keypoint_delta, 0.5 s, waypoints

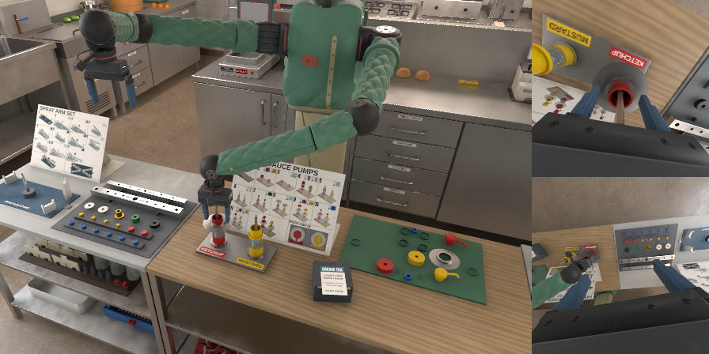R -439 460 1094, 0 100 0, -97 0 24, 110. L -171 908 1117, 0 100 1, -97 0 24, 68. Base. Camera 1044, 0 55 84, 100 0 0

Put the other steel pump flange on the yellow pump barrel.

R500500501 L521399494499500501499501501
